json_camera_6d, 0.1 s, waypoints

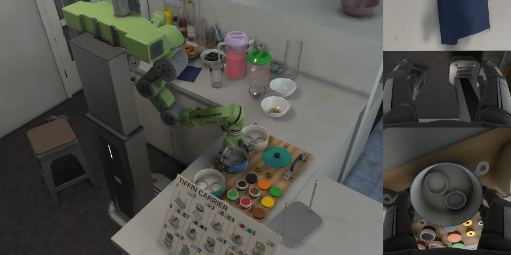R 190 134 1657, 4 75 66, 83 -39 39, 126, tips 18 -73 146, 18 70 146, -18 70 146, -18 -73 145. L -167 -399 2134, 4 75 66, 75 41 -52, 126, tips 18 74 147, 18 -74 147, -18 -74 147, -18 74 147. Base. Camera 1253, -5 -75 -66
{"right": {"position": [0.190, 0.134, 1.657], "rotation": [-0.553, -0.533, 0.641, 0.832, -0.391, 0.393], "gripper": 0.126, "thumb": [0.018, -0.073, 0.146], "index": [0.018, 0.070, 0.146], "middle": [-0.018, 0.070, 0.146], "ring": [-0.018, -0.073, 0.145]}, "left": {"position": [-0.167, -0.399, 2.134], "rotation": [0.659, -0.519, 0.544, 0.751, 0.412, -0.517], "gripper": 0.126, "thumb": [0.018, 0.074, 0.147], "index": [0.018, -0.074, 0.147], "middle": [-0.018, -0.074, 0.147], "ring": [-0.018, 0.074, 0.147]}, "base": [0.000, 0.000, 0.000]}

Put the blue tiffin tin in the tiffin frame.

{"right": {"position": [0.191, 0.132, 1.655], "rotation": [-0.553, -0.532, 0.641, 0.832, -0.392, 0.392], "gripper": 0.113, "thumb": [0.018, -0.071, 0.147], "index": [0.018, 0.056, 0.150], "middle": [-0.018, 0.054, 0.150], "ring": [-0.018, -0.056, 0.150]}, "left": {"position": [-0.166, -0.399, 2.134], "rotation": [0.659, -0.520, 0.544, 0.751, 0.411, -0.517], "gripper": 0.126, "thumb": [0.018, 0.074, 0.147], "index": [0.018, -0.074, 0.147], "middle": [-0.018, -0.074, 0.147], "ring": [-0.018, 0.074, 0.147]}, "base": [0.000, 0.000, -0.001]}
